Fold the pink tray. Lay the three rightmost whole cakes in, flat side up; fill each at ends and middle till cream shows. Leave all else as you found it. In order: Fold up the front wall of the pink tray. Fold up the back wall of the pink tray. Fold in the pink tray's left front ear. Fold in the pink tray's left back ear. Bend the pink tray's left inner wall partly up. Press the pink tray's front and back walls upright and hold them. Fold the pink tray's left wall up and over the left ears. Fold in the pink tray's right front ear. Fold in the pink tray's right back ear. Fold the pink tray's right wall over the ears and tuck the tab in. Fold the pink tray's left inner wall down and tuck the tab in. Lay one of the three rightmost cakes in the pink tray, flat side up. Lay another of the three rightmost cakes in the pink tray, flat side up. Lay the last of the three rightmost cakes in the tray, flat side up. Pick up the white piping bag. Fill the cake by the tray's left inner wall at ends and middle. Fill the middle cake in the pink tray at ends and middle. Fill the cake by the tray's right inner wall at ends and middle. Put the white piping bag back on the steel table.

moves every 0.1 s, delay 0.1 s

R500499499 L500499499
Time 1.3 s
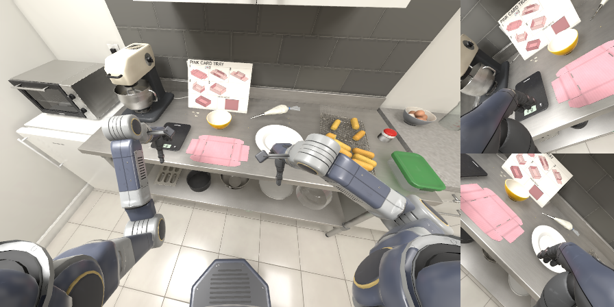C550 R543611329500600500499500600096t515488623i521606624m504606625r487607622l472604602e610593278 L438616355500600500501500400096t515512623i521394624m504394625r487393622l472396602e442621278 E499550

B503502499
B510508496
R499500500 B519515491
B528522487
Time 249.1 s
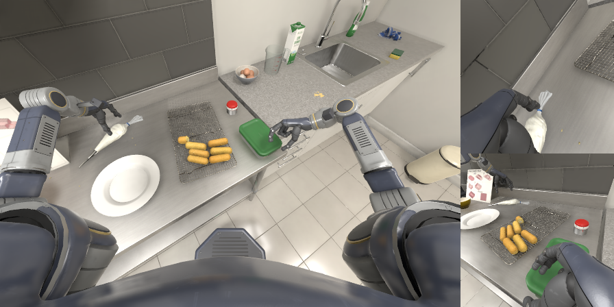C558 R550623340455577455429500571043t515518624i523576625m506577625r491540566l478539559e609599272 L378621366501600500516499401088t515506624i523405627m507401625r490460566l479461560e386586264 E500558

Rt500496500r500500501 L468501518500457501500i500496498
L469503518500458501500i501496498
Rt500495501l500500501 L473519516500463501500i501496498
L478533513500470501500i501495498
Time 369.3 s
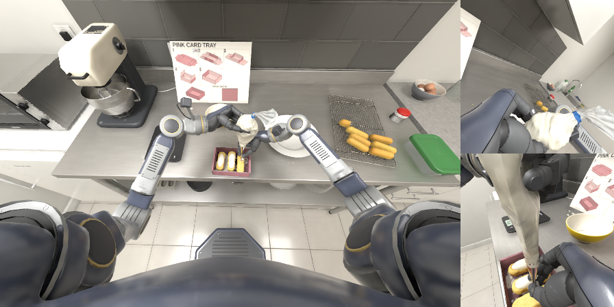C558 R516635335454577455429500571000t515539623i524554625m506554625r490542556l478542551e598608275 L518593336591519464462504407007t514474625i524453625m506453626r490458560l479459555e429622269 E500558

R500510499t501506498e500500500 L500510499
R500509499t501504499i499498499m500497498 L499509499
R500506499t501502500i500499500r500500501 L499506499
R500504499m500498499l501500501 L500504499
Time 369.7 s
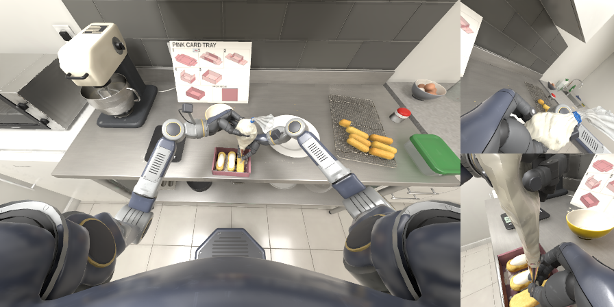C558 R516640335454576455429500571000t515539624i523554625m506554625r489543556l478542551e598608274 L518597336591519464462504407007t514474625i524453625m506452626r490458560l479459555e430623267 E500558

R500502499t500502499i500499500r500500502l501499502 L500502499
Rt500501500m500499500r500499503
Rt500500499i500500499r500499503l500499502
Rm499500500r500499503l500499502
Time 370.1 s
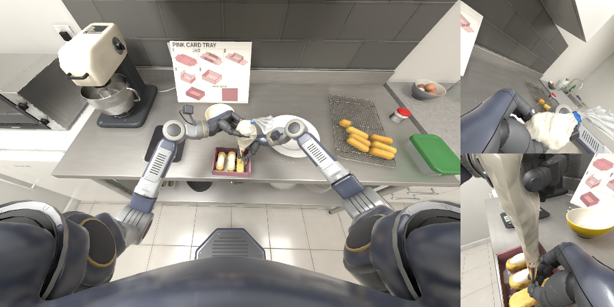C558 R516641335454576455429500571001t516538624i524555625m507554625r490542559l479541553e598609274 L518598336591519464462504407007t514474625i524453625m506452626r490458560l479459555e431623266 E500558

Rt500499500i500501500m500501500r500499503l501499503 Lt502489498i499504499m500504498r500501501
Rt500502499i500499500m500500499 Lt503480495i497508497m499509496
Rt500507498i499497499m500497498r500500501l501500501 Lt504470489i495512494m498513492r500500499l500500499
Rt501513496i499494498m499494497r500501498l500501498 Lt504467488i495513494m498514491r500499497l500500498
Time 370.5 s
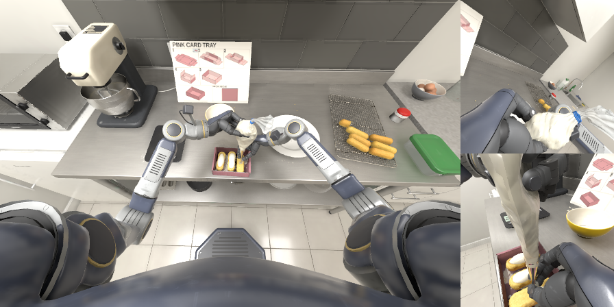C558 R516641335454577455429500571002t516538623i524555625m506554624r490541562l479539556e598609274 L518598336591519464462504407003t514472625i524454624m506454625r490459561l479460555e431623266 E500558

Rt501515495i498493498m499493497 Li495512494
Rr500500497l500500498 Lt504472489r500499497l500499498
Rt502512496r500501497l500501498 Ll500499498
Rt502509497i499495498m500494498l500501498
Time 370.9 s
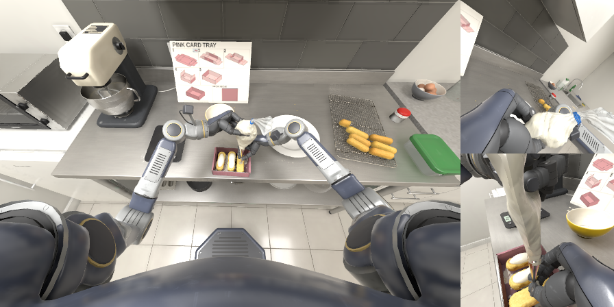C558 R516640335454576455429500571000t515540623i523554625m505554625r490541559l478540554e598609274 L518598336591519464462504407000t514468624i523455624m506454625r490458557l478459552e431623266 E500558

Rt501507498i500497499m500496498r500501498l500501498
Rt501505499i500498499m500497499r500501498l500501498 Lr499499499
Rt501503499i500499499m500498499
Rt501501500m500499500r500500501l501500501 Lt504475491i496511495m498512493
